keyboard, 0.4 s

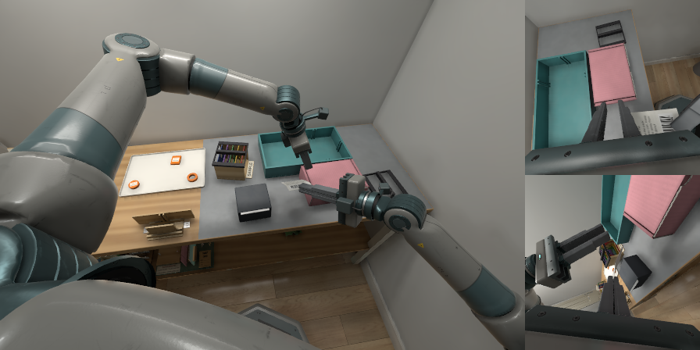R 125 528 369, -73 41 55, 10 86 -51, 0. L 153 548 493, 37 93 8, 14 3 -99, 27. Base. Head 21 51. Camera 730, 0 78 62, 100 0 0

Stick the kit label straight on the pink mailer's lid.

R> d90 f1 w22 k3
